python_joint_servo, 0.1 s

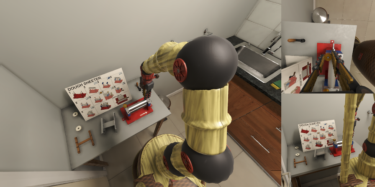R joints 2 -3 33 108 0 42 -109, 480 -14 1024, 0 0 -100, -96 -29 0, 26. Torso joints 252. Base. Camera 44 169 1733, 54 -18 -82, -31 -95 0
arm.servo_j([0.034, -0.050, 0.574, 1.876, 0.005, 0.737, -1.905])
arm.gripper.move(0.026)
torso.move(0.252)
base.move(0.000, 0.000, 0.000)

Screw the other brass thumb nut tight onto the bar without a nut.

arm.servo_j([0.033, -0.047, 0.574, 1.874, 0.003, 0.736, -1.422])
arm.gripper.move(0.020)
